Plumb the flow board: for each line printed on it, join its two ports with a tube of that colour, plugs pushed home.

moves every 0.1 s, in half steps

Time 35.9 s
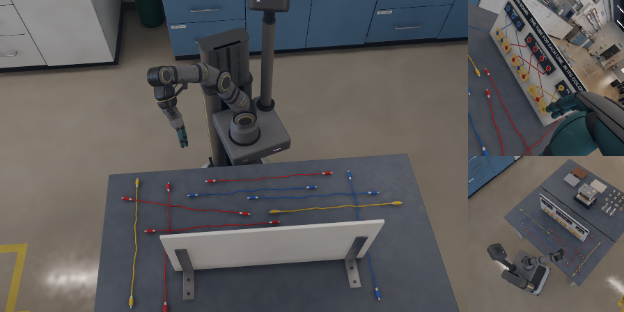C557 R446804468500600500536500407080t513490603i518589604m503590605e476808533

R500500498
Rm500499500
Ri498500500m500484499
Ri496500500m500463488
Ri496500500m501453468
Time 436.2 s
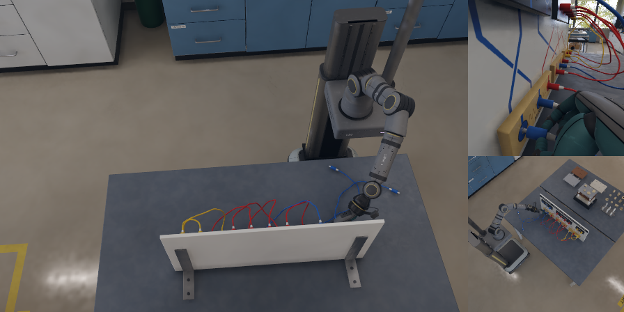C557 R588876397499572431400500502003t513526591i515546593m505538553e639805494

R509500484492514498500
R507500482492514500500
R505500484494510500500
Rt507529477i508470470
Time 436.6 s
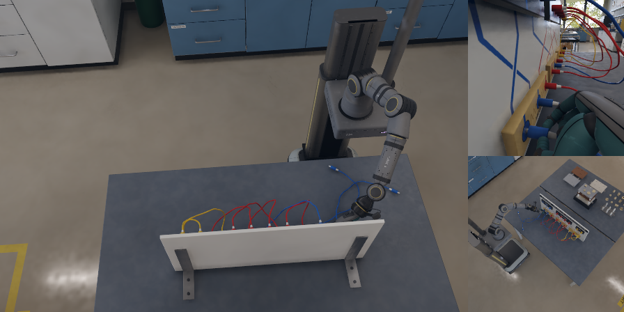C557 R589876396493569428400500509002t512528590i515548593m505538553e641807494

hold
R501500486
hold
hold
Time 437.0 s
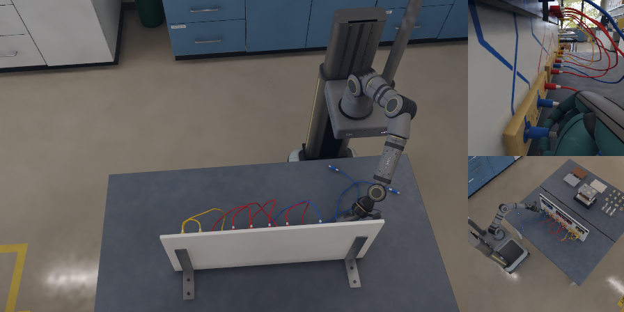C557 R589875396493569428401500511002t511528590i515548593m505538553e641808493

hold
R501502486498502500500
R501502484498504500500
R503502482498508500500
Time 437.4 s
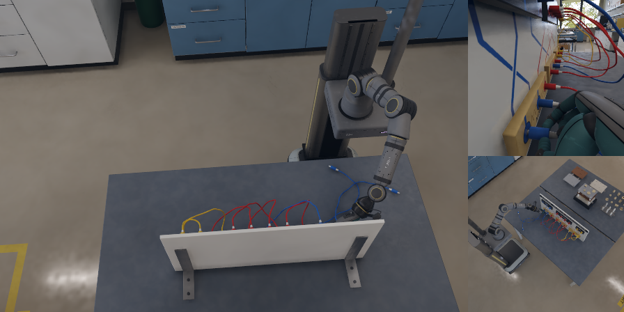C557 R588875396492568428401500512002t510529590i515548593m505538553e641808493

R505502478498510500500
R507502476
R509502476
hold
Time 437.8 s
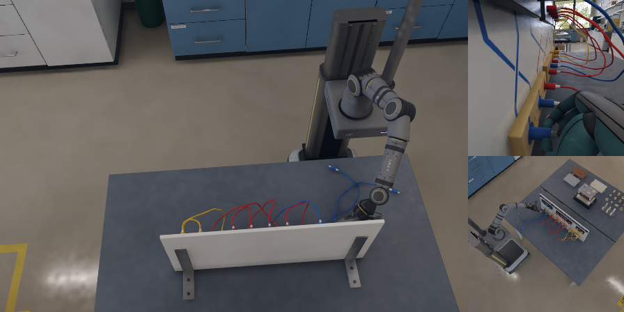C557 R588876395488568428401500517001t508529589i515548592m505538553e641810492

R507500482
hold
hold
hold
R500500496500484500500
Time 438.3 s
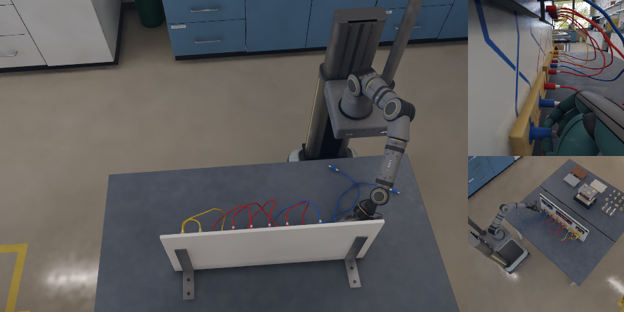C557 R588876395488568428401500517001t508530589i515548592m505538553e641811492

R494500506500472500500t512527480i508471473
R494500510500472500500t510520487i506476481m500499502
Rt507505496i502494494m500498506
R498498506t505493501i499509499m500500507
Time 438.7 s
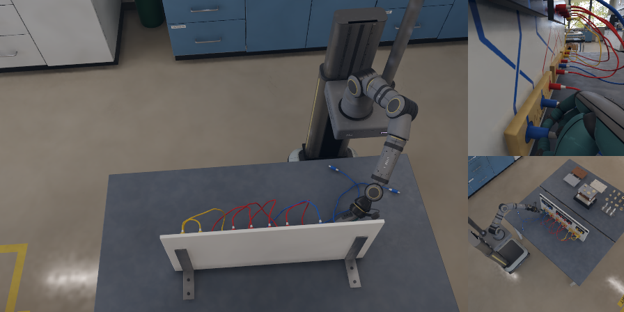C557 R588876395497568427400500504002t511528590i516548592m505536556e642808494

Rt504491501i498512499m500501507
Rt503490502i498512500m500501507
Rt501495500i499506500m500500506
Rt500499499i500501500m500500505
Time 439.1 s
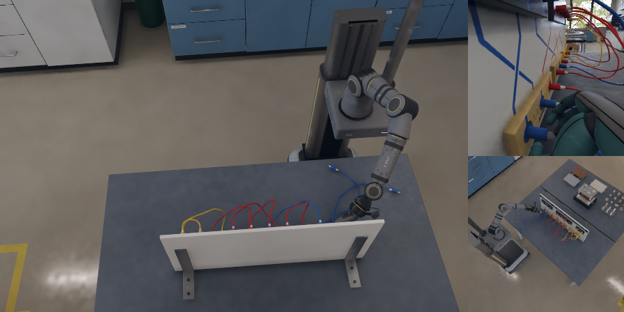C557 R588875396498568427400500504017t515519591i514560591m505536562e643807494

R496498502t499501499m500501504
R496488510e512494507
R495474524m499501503e523482517
R496452542e531462533
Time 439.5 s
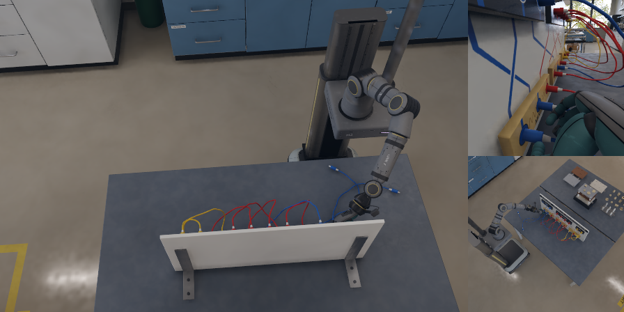C557 R588873398497568427400500504016t514520590i514559591m505537566e644807495

R496436556m500500498e530446545
R496446548e522454539
R497468530
Rm500500498
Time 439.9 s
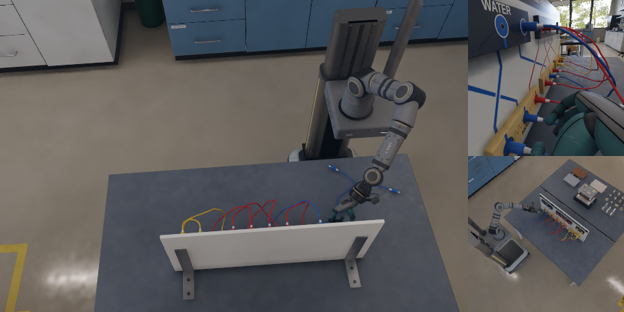C557 R587866405498568426400500503016t514520590i514559591m505537563e648800501

hold
hold
hold
R515488513
R531474527
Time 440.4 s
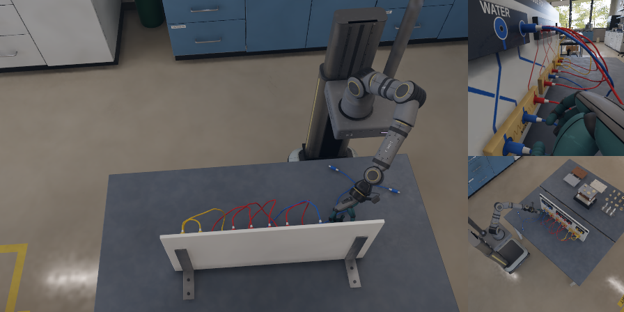C557 R588865406498568427400500504016t514520590i514559591m505537562e649799501

R554458544
R568446555
R579438563
R585434568
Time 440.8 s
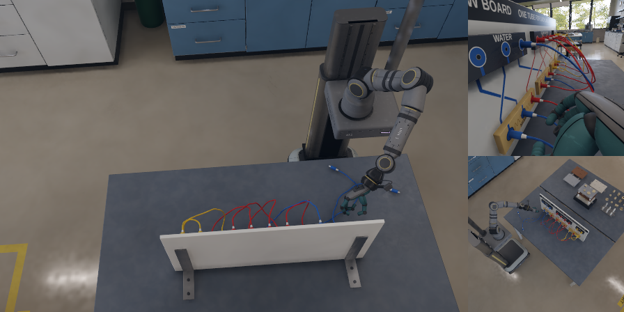C557 R599856414498568426400500503016t514520590i514559591m505537562e655792511

R585434570
R587434572
R587434570
R585434570e484450601
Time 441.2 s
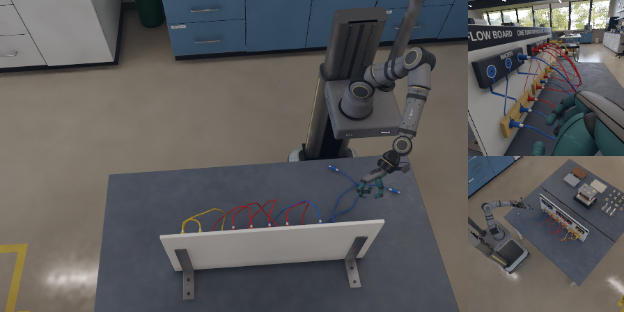C557 R613846426498568426400500503016t514520590i514559591m505537562e658783528

R579440565e474456589
R566448555
R546466536
hold
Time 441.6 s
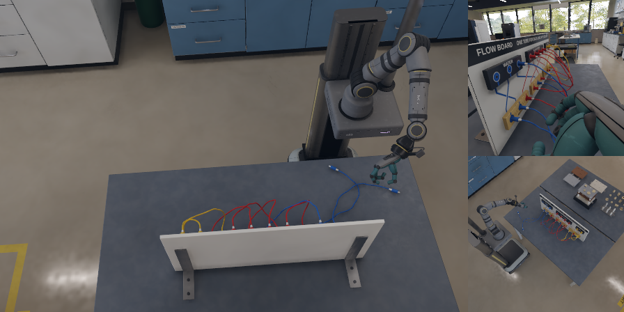C557 R624838434498568426400500503016t514520590i514559591m505537562e654777541

hold
hold
R498498500
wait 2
B500499500
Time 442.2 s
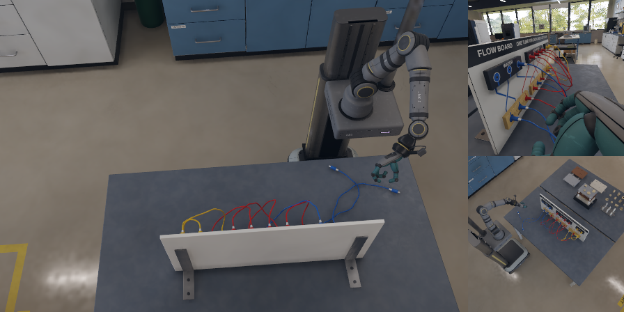C557 R624837435498568427400500504016t514520590i514559591m505537562e653777542

B500492500
B499480500
R494500498 B497465499
B496452499
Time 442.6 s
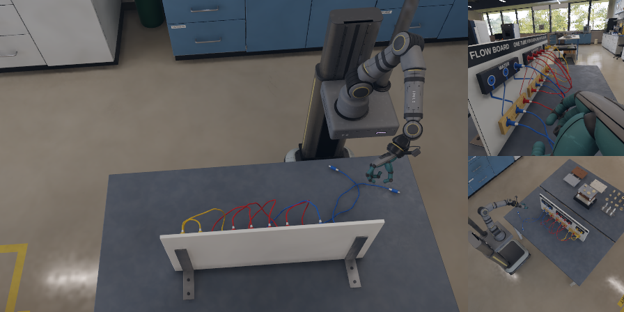C557 R617838434497568427400500504016t514520590i514559591m505537562e645777542

B496443499
B497439500
B497439500
B496443499
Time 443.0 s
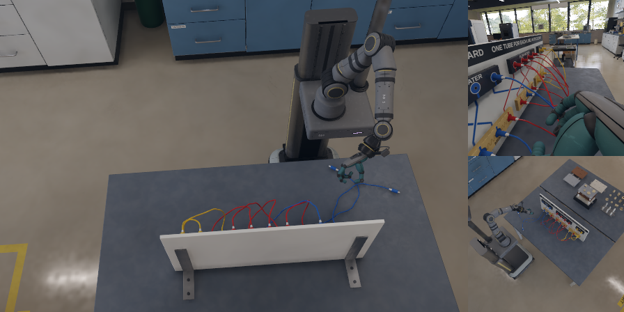C557 R591837434497568427400500504016t514520590i514559591m505537562e620777542

B496451499
B497461500
B499475500
B500489500
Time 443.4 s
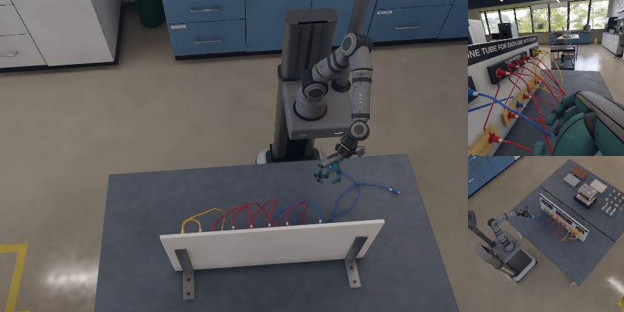C557 R573837435498568426400501504016t514520590i514559591m505537562e603777542

hold
hold
hold
hold
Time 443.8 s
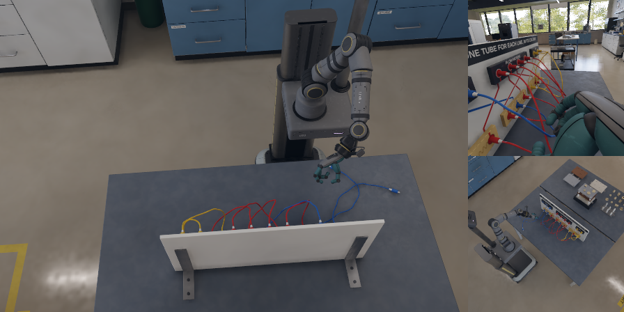C557 R574837435497568427400500504016t514520590i514559591m505537562e603777542

R506500508502500496500
R519502515506500494500
R538516508508498492500t500501500i500499500
R556534494510492490500
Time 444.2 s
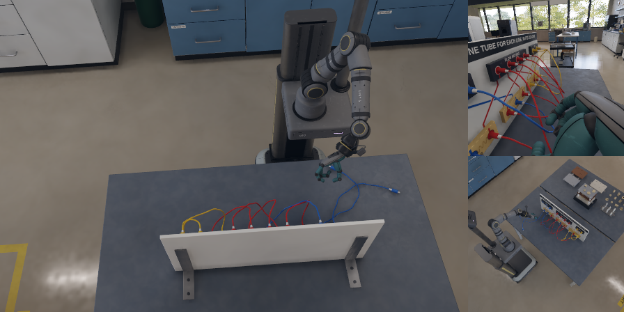C557 R576838436499569428400503504015t514520590i514559591m505537562e601776543

R575556477508476490500
R587570466506460490500
R595578464504448490500
R601580466502442490500
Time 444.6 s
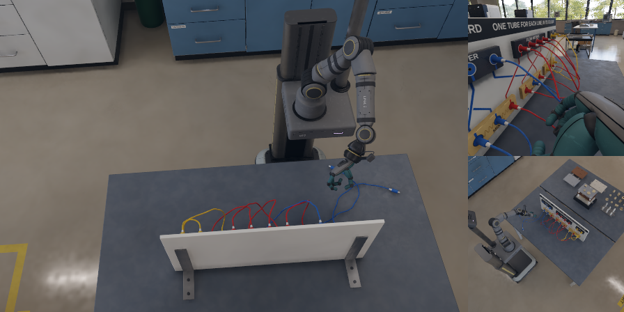C557 R589848432515571431401508487014t514521590i514558591m505537562e605779539

R607580473500440490500
R613576483498440490500
R616570499498438492500
R619562517496438494500
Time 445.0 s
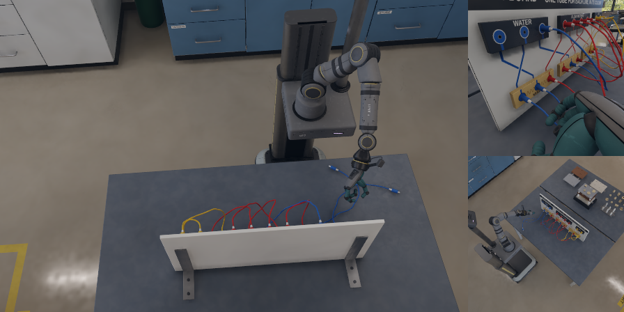C557 R608860429539570440411512457014t514521590i514558591m505537562e612784536

R618550539494436496500e557542534
R615538557492436496500e554540550
R607526572490436498500e547536562
R600522584490436500500e541536570
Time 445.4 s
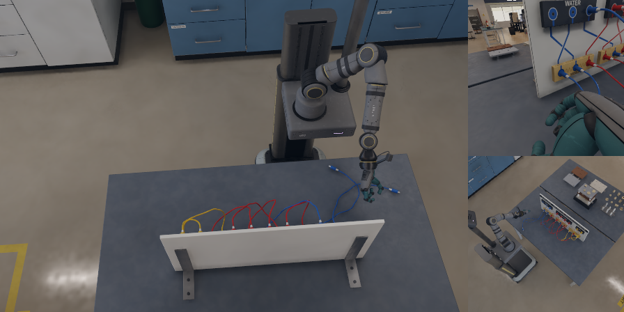C557 R627867437558567454431511428014t514521590i514558591m505537562e621790543

R592522596490438502500
R584528601490444504500
R574542597490460508500
R562560587490478510500e538578590
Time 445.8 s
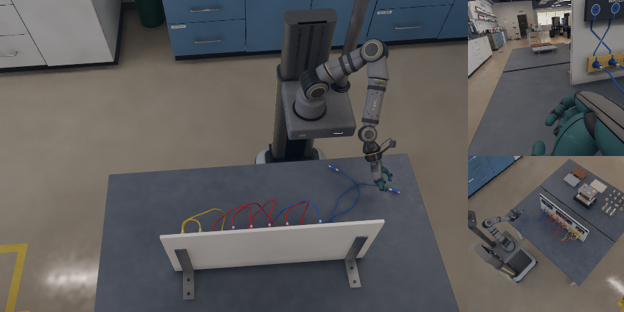C557 R642872453568567470456505410014t514521590i514558591m505537562e626797555

R545572566492490508500
R526576543
R511556520
hold
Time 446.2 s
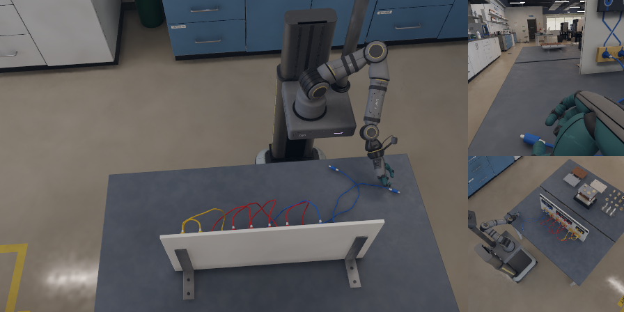C557 R648883462567568471460500408014t514521590i514558591m505537562e632809565

R498512500500500500500
hold
R498500498
hold
R500500496
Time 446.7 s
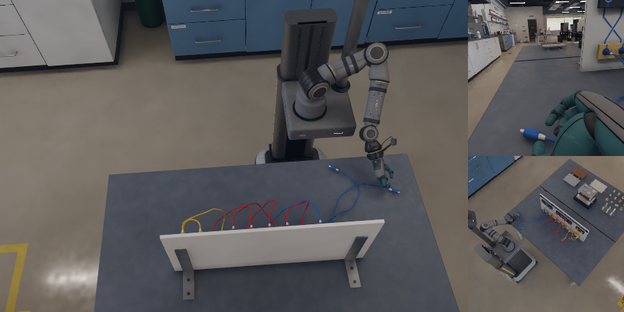C557 R648884462567568471460500408014t514521590i514558591m505537562e632811565

R505506488
R511514476
R517520465
R518522463
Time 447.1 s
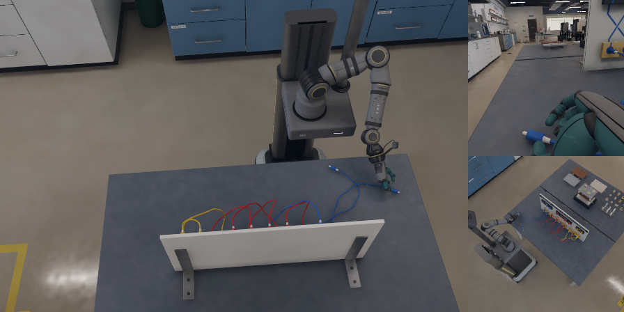C557 R650887458567568471460500408014t514521590i514558591m505537562e634813562

R513528471
R505534484e513540487
R502532492498500500500
R498526496
